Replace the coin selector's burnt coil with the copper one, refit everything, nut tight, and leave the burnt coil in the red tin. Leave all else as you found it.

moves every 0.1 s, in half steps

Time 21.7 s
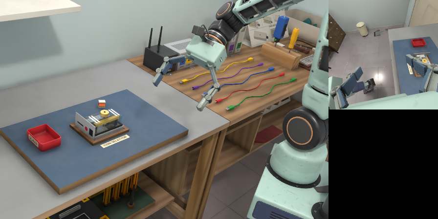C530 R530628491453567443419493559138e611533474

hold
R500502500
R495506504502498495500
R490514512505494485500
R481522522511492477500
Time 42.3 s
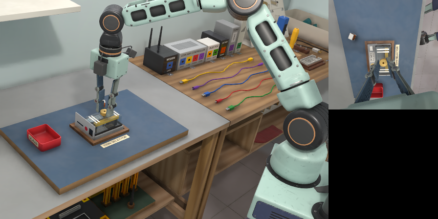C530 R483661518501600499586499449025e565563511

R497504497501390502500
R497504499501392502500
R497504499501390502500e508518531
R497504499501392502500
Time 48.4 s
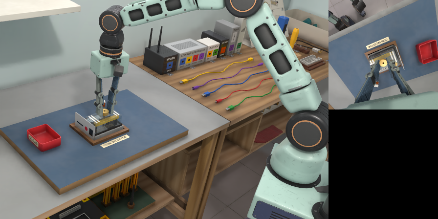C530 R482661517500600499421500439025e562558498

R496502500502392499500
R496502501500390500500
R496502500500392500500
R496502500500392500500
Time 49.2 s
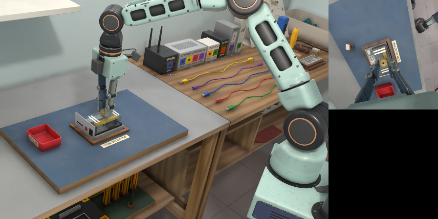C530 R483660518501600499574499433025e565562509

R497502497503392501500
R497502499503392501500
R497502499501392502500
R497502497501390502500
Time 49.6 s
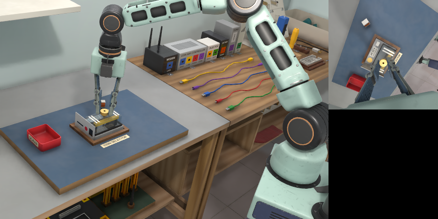C530 R482660518501600500600499507025e566565515

R497502497501390502500e507518529
R497502499500392500500
R497502499500392500500
R499502498500390500500
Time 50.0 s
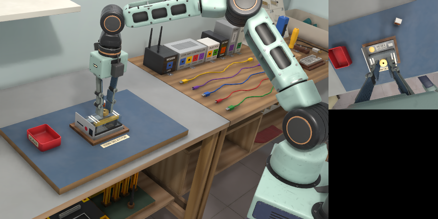C530 R482660518501600500562499578025e567569521

R499502498500400500500
R500502500500438500500
R500502500500478500500
hold
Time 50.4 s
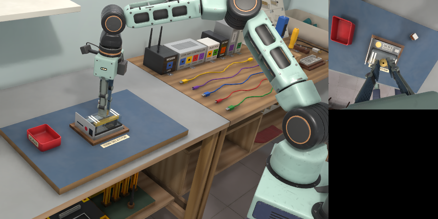C530 R482660518500600500519500598025e568572524

hold
R500498500
R500494500
hold
R500494500
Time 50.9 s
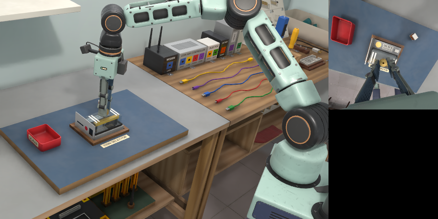C530 R482660518500600500519500598025e568572524

hold
hold
R500496500
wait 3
R500502500
R500506500500498500510
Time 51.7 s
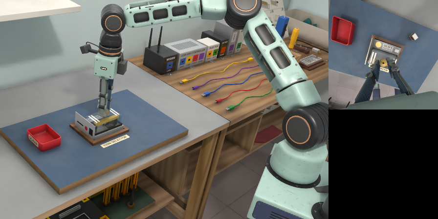C530 R482660518500600500519500598025e568572523

R500504500500494500500
R500502500500498500500
R500500500500538500500e501496497
R500500500498584501500
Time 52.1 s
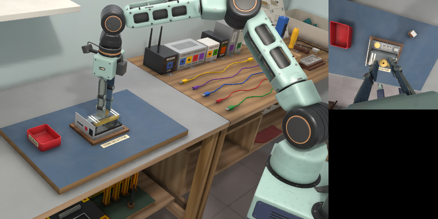C530 R482661518500600500536500593035e568572523

R500498500498606501500
R500498500500612500500
R501500497500610500500
R500500500501610502500
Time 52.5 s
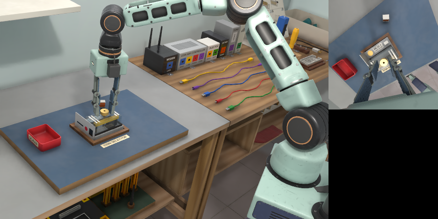C530 R482660517500600500593500536035e567567518

R501500502500610500500e498484477
R499500498500610500500
R500500500500608500500
R499500498500608500500
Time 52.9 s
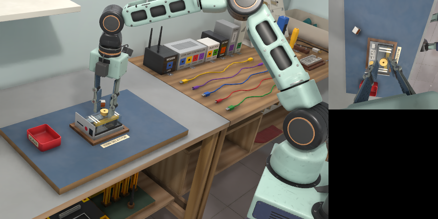C530 R482660517500600500589500455035e565563512

R500500500498610501500
R500500500498610501500
R500498500500610500500
R500500500500610500500e495492476
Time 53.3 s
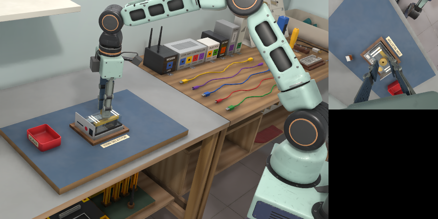C530 R482660517500600499527499404035e564560506

R500500500500610500500
R502500499500610500500
R499500498501608502500
R500500500501608502500
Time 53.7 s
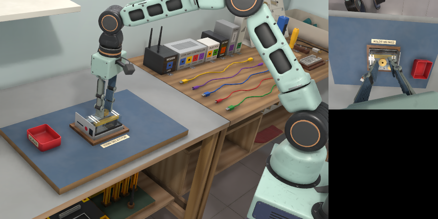C530 R482660517500600500447500415035e562559500

R501500502500610500500
R500500500500610500500
R500500500500610500500e493498481
R500500500500610500500
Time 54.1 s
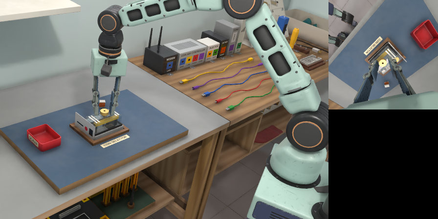C530 R482660517500600500402500482035e560558495

R501500502501612502500
R499500498499610503500
R500500500499610503500
R501500502500610500500
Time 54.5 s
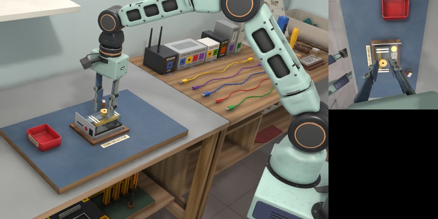C530 R482661517500600500421500561035e559557489

R500500500500608500500
R500500500500610500500
R500500500500610500500
R500500500500602500465
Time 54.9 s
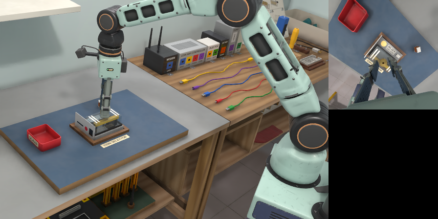C530 R482660517500600500481500598035e556558483

R500500500500558500500
R500500500500504500500
R500500500500450500500
R500500500502410499500e512494526
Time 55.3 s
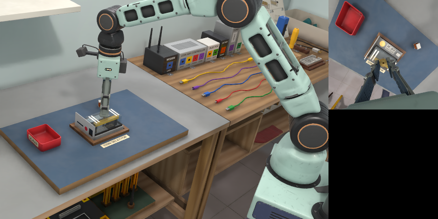C530 R482660517500600500481500598024e556558483

R500500500502392499500
R500502500500392500500
R500502500500392500500
R500502500499392498500
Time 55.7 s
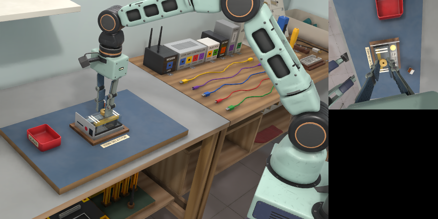C530 R482660517500600500415500553024e558557488

R498502501499390498500
R498502501500392500500
R498502501500392500500
R498502501500392500500
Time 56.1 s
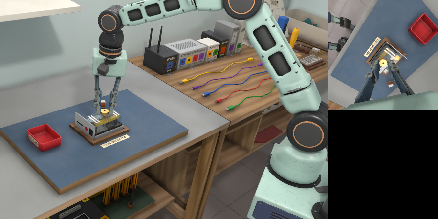C530 R482660517500600500403500474024e560557494

R498502501500392500500
R498502501500392500500
R497502499500390500500e509508531
R496502500500390500500
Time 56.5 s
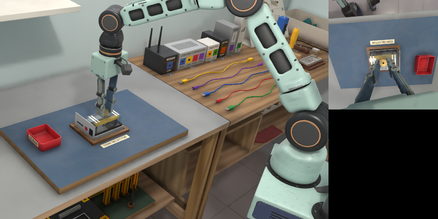C530 R482660517500600500453500412024e562558499

R496502500500392500500
R496502500500390500500
R496502500501390502500
R497502499501392502500
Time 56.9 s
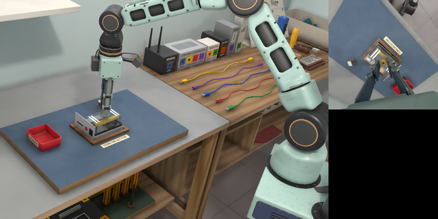C530 R483660518500600500533500406024e564560505

R497502499500390500500
R497502499500398500500e506514532
R497502499500436500500
hold
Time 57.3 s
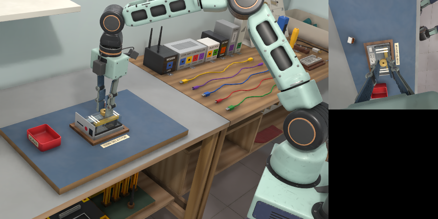C530 R482660518500600500580500440024e565562510

hold
R497502499498500501500
hold
hold
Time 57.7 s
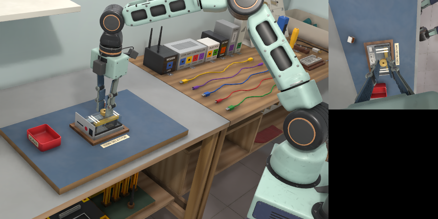C530 R482660518501600500580499441024e565563511

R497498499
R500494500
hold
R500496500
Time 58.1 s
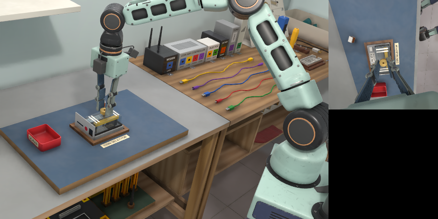C530 R482659518500600500580500440024e566562511

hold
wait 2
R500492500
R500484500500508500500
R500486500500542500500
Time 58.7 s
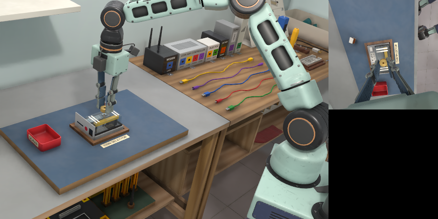C530 R482658518500600500579500438024e566561510

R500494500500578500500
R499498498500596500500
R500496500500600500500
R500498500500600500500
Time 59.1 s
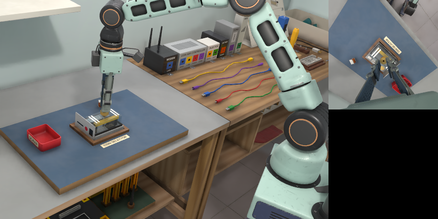C530 R482657518500600500515500401017e565559505

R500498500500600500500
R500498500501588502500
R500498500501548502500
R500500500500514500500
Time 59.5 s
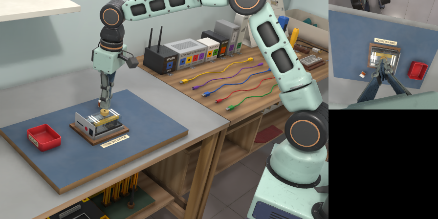C530 R482656518500600500465500406000e564557500

hold
hold
R500500500500500500540
R500500500500500500540
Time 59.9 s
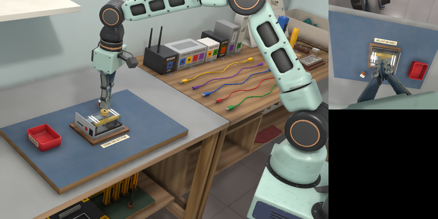C530 R482656518500600500465500406001e564558500

R500500500500500500540
R500500500500500500538
hold
hold
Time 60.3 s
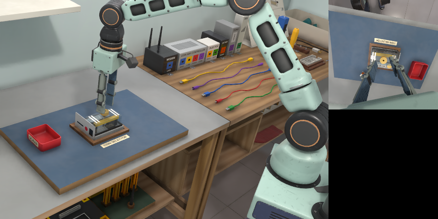C530 R482656518500600500465500406044e564558500

hold
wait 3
R501514497
R502524495
R503524497
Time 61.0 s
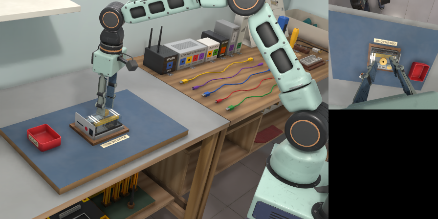C530 R483659517500600500465500406044e563558500

R502514499
hold
hold
R500500500500500500460
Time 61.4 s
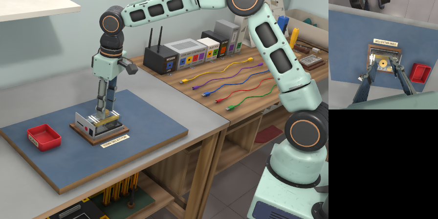C530 R483661517500600500465500406044e563558500

R500500500500500500460
R500500500500500500460
hold
hold
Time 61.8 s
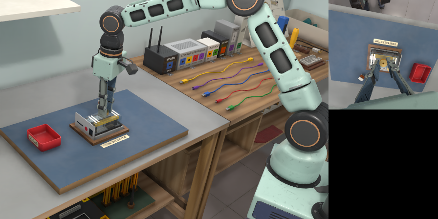C530 R483661517500600500465500406025e563558500

hold
R500500500500492500500
R500500500500454500500
R500500500500420500500
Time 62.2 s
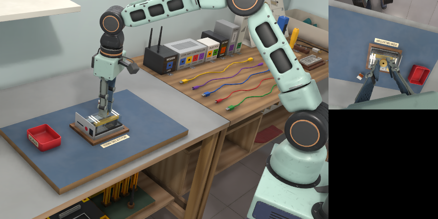C530 R483661517500600500477500403026e563559501

R499500498500434500500
hold
hold
hold
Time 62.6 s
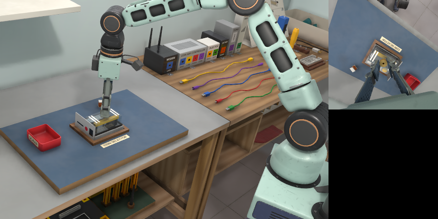C530 R483661517500600500504500400025e564559503

R499496498500496500500
R500494500
hold
R500492500
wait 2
